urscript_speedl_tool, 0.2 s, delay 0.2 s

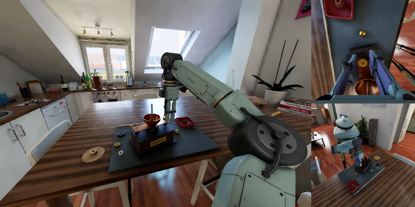R 61 222 465, -2 100 3, 32 3 -95, 32. Base. Head 13 19. Camera 353, 0 32 95, 100 0 0

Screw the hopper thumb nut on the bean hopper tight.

speedl(in_tool([-0.014, -0.020, -0.003, 0.00, -0.01, -2.20]), a=5)
rq_move(186)
set_base([0.000, 0.000, 0.00])
set_head([0.00, 0.00])
